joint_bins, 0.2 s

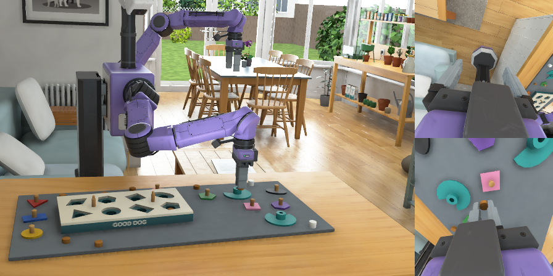R joints 138 114 57 99 -58 -132 44, 330 -613 87, 0 -1 -100, -11 -99 1, 19. L joints 150 5 37 65 16 -112 67, 525 95 370, 1 0 -100, 0 -100 0, 94. Torso joints 804. Base. Camera -237 -2068 658, 28 92 -26, 96 -28 5

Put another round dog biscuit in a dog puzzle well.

127 130 130 130 129 126 129 43 131 129 128 132 127 130 128 255 128 126 128 127
